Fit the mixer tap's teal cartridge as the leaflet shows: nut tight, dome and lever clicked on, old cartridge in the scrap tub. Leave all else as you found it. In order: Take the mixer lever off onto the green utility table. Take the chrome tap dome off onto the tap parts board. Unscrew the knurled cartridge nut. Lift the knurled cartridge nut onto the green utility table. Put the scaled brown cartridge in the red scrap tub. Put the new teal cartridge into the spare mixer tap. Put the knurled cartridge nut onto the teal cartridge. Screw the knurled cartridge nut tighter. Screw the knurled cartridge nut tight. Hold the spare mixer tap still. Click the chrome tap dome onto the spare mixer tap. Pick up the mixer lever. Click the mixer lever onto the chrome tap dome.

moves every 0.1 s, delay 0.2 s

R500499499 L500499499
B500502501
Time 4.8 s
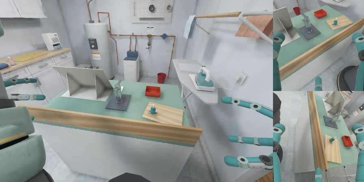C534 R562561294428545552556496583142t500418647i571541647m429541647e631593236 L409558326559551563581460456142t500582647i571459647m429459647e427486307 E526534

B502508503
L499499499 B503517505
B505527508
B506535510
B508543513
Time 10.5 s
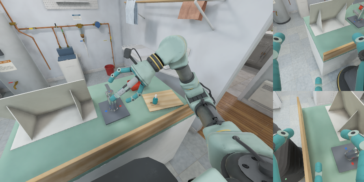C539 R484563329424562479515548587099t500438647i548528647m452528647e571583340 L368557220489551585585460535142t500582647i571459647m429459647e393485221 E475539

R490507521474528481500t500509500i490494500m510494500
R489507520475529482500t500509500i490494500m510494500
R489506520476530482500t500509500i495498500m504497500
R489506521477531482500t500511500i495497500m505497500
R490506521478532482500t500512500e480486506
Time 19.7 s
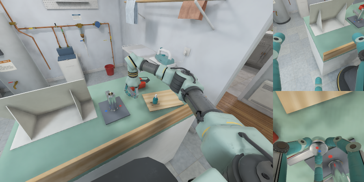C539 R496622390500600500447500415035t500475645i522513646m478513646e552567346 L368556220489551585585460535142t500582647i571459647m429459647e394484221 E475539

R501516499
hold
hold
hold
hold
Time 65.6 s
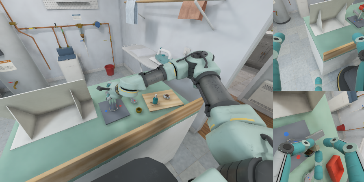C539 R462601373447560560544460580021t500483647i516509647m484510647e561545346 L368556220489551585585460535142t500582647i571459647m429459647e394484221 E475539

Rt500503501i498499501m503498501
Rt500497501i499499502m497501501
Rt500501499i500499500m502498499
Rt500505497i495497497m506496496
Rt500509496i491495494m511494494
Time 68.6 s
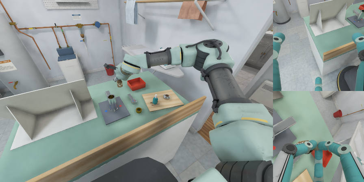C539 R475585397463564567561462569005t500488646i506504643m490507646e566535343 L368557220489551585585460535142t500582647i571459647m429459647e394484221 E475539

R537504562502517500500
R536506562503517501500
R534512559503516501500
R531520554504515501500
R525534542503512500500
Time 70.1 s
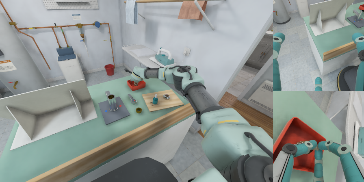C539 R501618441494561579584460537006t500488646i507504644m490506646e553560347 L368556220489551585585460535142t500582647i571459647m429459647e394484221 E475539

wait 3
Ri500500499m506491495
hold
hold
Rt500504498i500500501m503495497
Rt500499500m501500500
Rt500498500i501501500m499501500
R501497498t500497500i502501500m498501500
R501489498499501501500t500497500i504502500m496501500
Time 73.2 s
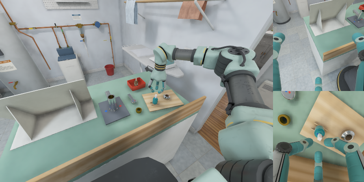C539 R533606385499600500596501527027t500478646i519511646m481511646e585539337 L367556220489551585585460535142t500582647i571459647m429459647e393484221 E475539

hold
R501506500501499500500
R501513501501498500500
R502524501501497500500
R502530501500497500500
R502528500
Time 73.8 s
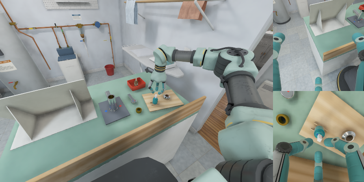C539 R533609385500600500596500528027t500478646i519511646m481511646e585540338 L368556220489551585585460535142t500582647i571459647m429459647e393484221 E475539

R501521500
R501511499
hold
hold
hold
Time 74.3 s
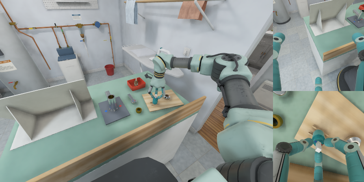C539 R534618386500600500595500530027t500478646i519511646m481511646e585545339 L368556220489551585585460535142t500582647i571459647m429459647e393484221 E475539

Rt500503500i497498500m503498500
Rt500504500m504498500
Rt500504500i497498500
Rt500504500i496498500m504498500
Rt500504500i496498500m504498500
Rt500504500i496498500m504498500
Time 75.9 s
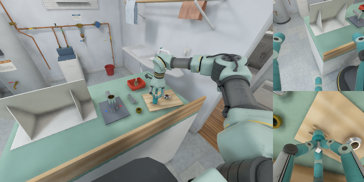C539 R534618386500600500595500530008t500488646i511506646m490506646e585545339 L368556220489551585585460535142t500582647i571459647m429459647e393484221 E475539

R499465498500498500500
R495450498500497500500
R490440497500496500500
R477441495500495500500
R464448492500494500500
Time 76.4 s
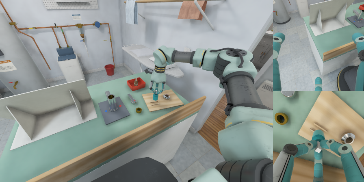C539 R533607385500600500595500532008t500489646i511506646m489506646e585541338 L368556220489551585585460535142t500582647i571459647m429459647e393484221 E475539

R449462489500494499500e459474507
R439473488500495499500
R432483487500495500500
R429489486500495500500
R428492486500495500500
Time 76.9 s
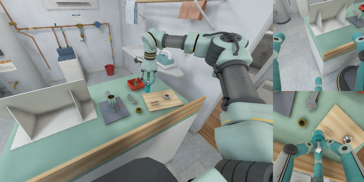C539 R513589382500600500592500540008t500489646i511506646m489506646e569528340 L368556220489551585585460535142t500582647i571459647m429459647e393484221 E475539

R428493486501495500500
R428495486501496500500
R428496486500496501500
R432499486500496501500
R438501487500496501500
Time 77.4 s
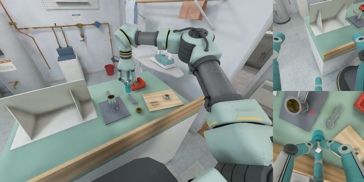C539 R483586377501600500589499546008t500489646i511506646m489506646e544526342 L368556220489551585585460535142t500582647i571459647m429459647e394484221 E475539

R451502490501496501500
R466501493
R482501496
hold
hold
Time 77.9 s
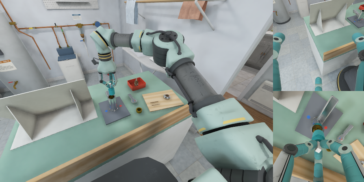C539 R463587373500600500587500550008t500489646i511506646m489506646e526528340 L368557220489551585585460535142t500582647i571459647m429459647e394484221 E475539

hold
hold
hold
R501502499
R502506499
R502512499
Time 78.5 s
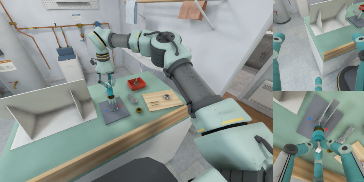C539 R462588373500600501587500550008t500489646i511506646m489506646e525528339 L368556220489551585585460535142t500582647i571459647m429459647e394484221 E475539

R503515500499500500500
R502517500
R502518500
R502520499
R502522498
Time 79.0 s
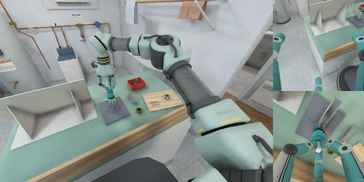C539 R462593373500600500587500550008t500489646i511506646m489506646e525532341 L368556220489551585585460535142t500582647i571459647m429459647e394484221 E475539

R503522499
R503519499
R502514499
R502509499
hold
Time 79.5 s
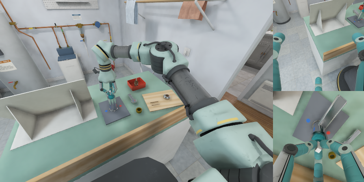C539 R463602373500600500587500550008t500489646i511506646m489506646e526537342 L368556220489551585585460535142t500582647i571459647m429459647e394484221 E475539

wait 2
Rt500503499i496499498m504499498
Rt500499500i499500500m500500501
Rt500498500i501501500m499501500
R501499499t500497500i502501500m498501500
R501493499500499500500t500496500i503502500m497502500
R502484499500497500500t500492500i507504500m493504500
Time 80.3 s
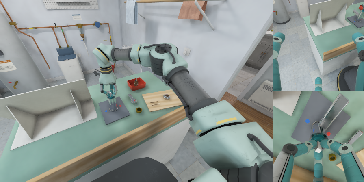C539 R463604373500600500587500550010t500487646i512507647m488507647e526538342 L368557220489551585585460535142t500582647i571459647m429459647e394484221 E475539

R505471499501495500500t500485500i514508500m486508500
R512462498501493500500t500483500i515509500m485509500
R527465496500491500500
R544476494500490500500
R559493493499490500500i502501500
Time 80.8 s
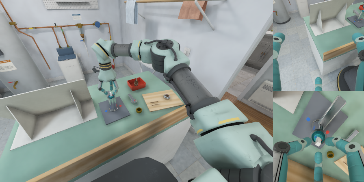C539 R464597373500600500584500554039t500472646i524514647m477513647e527533341 L368556220489551585585460535142t500582647i571459647m429459647e394484221 E475539

R567507493500491500500
R569519493499491500500
R566529492500491500500
R558538492499492500500
R549547493500493500500
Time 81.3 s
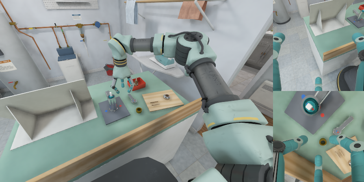C539 R488595371500600500575500566052t500466646i529517647m471517647e555530343 L368556220489551585585460535142t500582647i571459647m429459647e394484221 E475539

R535553495500495500500
R523556497500497500500
R512548498
R506536499
R502520499
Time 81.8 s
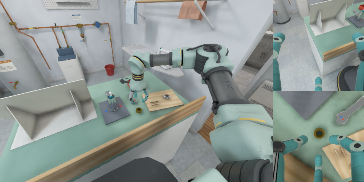C539 R504616369500600500570500572052t500466646i529517647m471517647e568542344 L368556220489551585585460535142t500582647i571459647m429459647e393484221 E475539

hold
hold
hold
hold
hold
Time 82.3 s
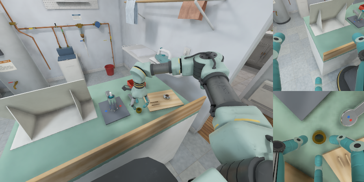C539 R505623369500600500570500572052t500466646i529517647m471517647e569545344 L368556220489551585585460535142t500582647i571459647m429459647e394484221 E475539

R501504499
R501510499
R501520500
R502526501
R502527500
R502521500
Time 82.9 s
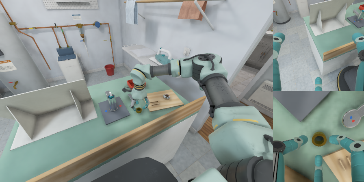C539 R505627369500600500570500572052t500466646i529517647m471517647e568547344 L368556220489551585585460535142t500582647i571459647m429459647e394484221 E475539

R501512499500499500500
R501505500
hold
hold
hold
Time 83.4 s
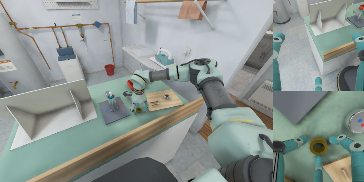C539 R505634369500600500569500572052t500466646i529517647m471517647e567552345 L368556220489551585585460535142t500582647i571459647m429459647e394484221 E475539

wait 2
Rt500508500i493496500m508495500
Rt500511500i490494500m511494500
Rt500511500i490494500m511494500
Rt500503500i498499499m502499499
R501499499t500504498i494496497m507495496
Rt500509496i488493494m513492493
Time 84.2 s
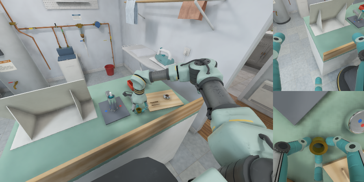C539 R505634369500600500569500572036t500474647i523513647m478513648e567552345 L368556220489551585585460535142t500582647i571459647m429459647e394484221 E475539

Rt500511495i484491493m516490492
Rt500512495i485492493
R501495499i485492493
R501490499i485491492m516491492
R500478499500496500500t500512495m517491492
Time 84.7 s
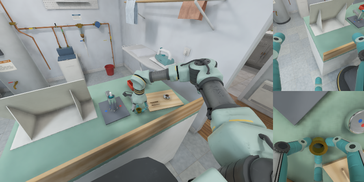C539 R505634369500600500569500572034t500475646i521513646m478512646e567552345 L368556220489551585585460535142t500582647i571459647m429459647e394484221 E475539

R500463499500491500500i485490492
R499447499500483500500t500513494m518491491
R497435499500476500500t500515494i483489491m520490490
R491431500500470500500t500515493i482488490m521489489
R481432501500467500500
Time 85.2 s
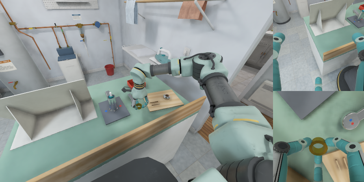C539 R505619369500600500557500582033t500475646i521512646m478512646e568543344 L368556220489551585585460535142t500582647i571459647m429459647e394484221 E475539

R468438503500466500500
R455446504500465500500
R444456504500465500500
R437466505500466500500
R434476505500467500500
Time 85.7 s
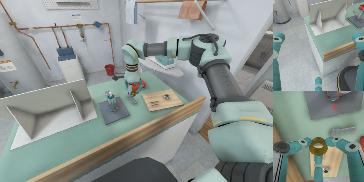C539 R491595371500600500513500599033t500476646i521512646m479512646e555528342 L368556220489551585585460535142t500582647i571459647m429459647e393484221 E475539

R434484505500469500500
R443491504500473500500
R456496503500479501500
R473498502501486501500
R487498501501493501500
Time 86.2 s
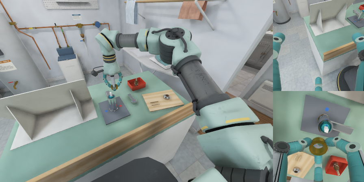C539 R466589373501600499471501596033t500476646i521512646m479512646e529526340 L368557220489551585585460535142t500582647i571459647m429459647e394484221 E475539

hold
hold
hold
hold
R501505499
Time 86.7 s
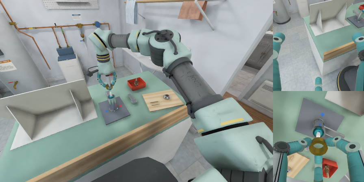C539 R462589373500600500465500594033t500476646i521512646m479512646e524527339 L368556220489551585585460535142t500582647i571459647m429459647e394484221 E475539

R502511499
R502522499
R503529499
R502531499
R502529499
R501523499
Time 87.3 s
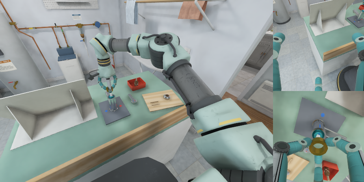C539 R462596373500600500466500594033t500476646i521512646m479512646e525532341 L368556220489551585585460535142t500582647i571459647m429459647e394484221 E475539

R502518499
R502511499
R502507499
hold
hold
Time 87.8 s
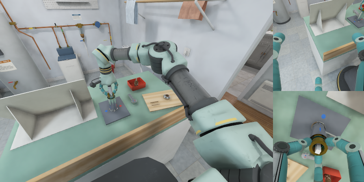C539 R462605373500600500466500594033t500476646i521512646m479512646e525536342 L368556220489551585585460535142t500582647i571459647m429459647e394484221 E475539

hold
R501499499500523500500
R501499499500545500500
R501499499500564500500
R501499499500570500500
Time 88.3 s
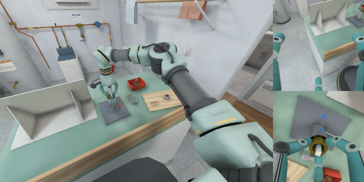C539 R462606373500600500476500597033t500476645i521512646m479512646e525537342 L368556220489551585585460535142t500582647i571459647m429459647e394484221 E475539

R501499499500572500500
R501499499500572501500
R501499499500572501500
R501499499500572500500
R501499499500572500500
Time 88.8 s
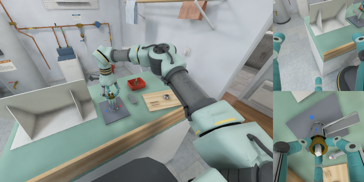C539 R462606373500600500568500574033t500476645i521512646m479513646e525538342 L368556220489551585585460535142t500582647i571459647m429459647e394484221 E475539

R501499499500572500500
R501499499501573500500
R501499499500573500500e499509501
R501499499500573500500
R501499499500572500500m519487490
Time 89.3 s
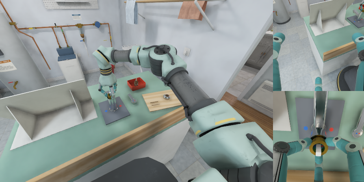C539 R462606373500600500600500491033t500476645i521512646m479513646e526539342 L368556220489551585585460535142t500582647i571459647m429459647e394484221 E475539

R501499499500572500500
R501499499500572500500
R501499499500572500500
R501499499500572500500
R501499499500572500500
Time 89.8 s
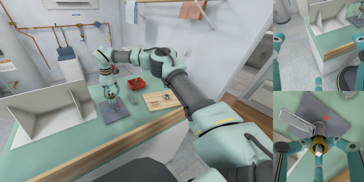C539 R462606373500600500535500406033t500476645i522512646m479512646e526542343 L368556220489551585585460535142t500582647i571459647m429459647e394484221 E475539

R501499499500573500500
R501499499500573500500
R502498499500573500500
R502498499500572500500
R502498499500572500500
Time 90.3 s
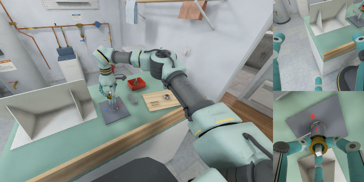C539 R462606373500600500446500416033t500475645i522511646m480512646e526543343 L368556220489551585585460535142t500582647i571459647m429459647e394484221 E475539

R502498499500572500500
R501498499500572500500t500516493i481490490m518488490
R501498499500572500500e498514500
R501498499501569500500
R501498499501550501500
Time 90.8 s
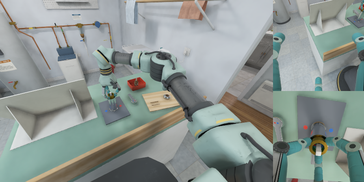C539 R462606373500600500400500501033t500475645i522512646m479512646e527546343 L368556220489551585585460535142t500582647i571459647m429459647e394484221 E475539

hold
R501498499500510501500
hold
hold
R501498499500500500500
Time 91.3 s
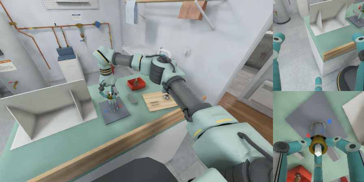C539 R462606373500600500421500561033t500475645i521512645m479511646e527550344 L368556220489551585585460535142t500582647i571459647m429459647e394484221 E475539

Rt500508497i490494496m510494496
Rt500501500i499500500m501500500
R502498499500497500500t500499500i501501500m499501500
R502498499500491500500t500498500i502501500m498501500
R502498499500477500500t500497500i503501500m498502500
R502498499500459500500i503501500
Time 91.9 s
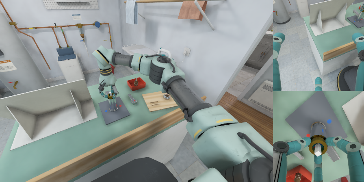C539 R462606373500600500420500560037t500473646i522513646m477512647e527549344 L368557220489551585585460535142t500582647i571459647m429459647e394484221 E475539

R502498499500443500500m497502500
R502498499500434500500t500498500i503502500
R502499499500430500500m498502500
R501499499500429500500t500498500
R501499499500429500500m499501500
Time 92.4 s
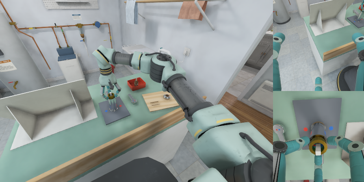C539 R462606373500600500401500488045t500469646i526515646m473515647e527546344 L368557220489551585585460535142t500582647i571459647m429459647e394484221 E475539

R501498499500429500500
R502499499500430500500
R502499499500429500500
R502499499500429500500
R501498499500429500500
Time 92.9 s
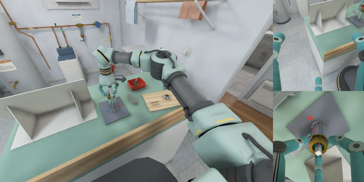C539 R462606373500600500456500410047t500468646i527516646m472516647e527543343 L368557220489551585585460535142t500582647i571459647m429459647e394484221 E475539

R501499499500430500500
R501498499500430500500
R502499500500429500500
R502498500500429500500
R502499499500429500500
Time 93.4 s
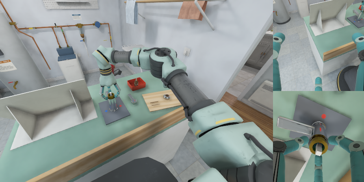C539 R462606373500600500552500415047t500468646i527516646m472516647e526541343 L368557220489551585585460535142t500582647i571459647m429459647e394484221 E475539

R501498499500429500500
R502499499500429500500
R501499499500429500500
R502499499500430500500
R502499499500430500500
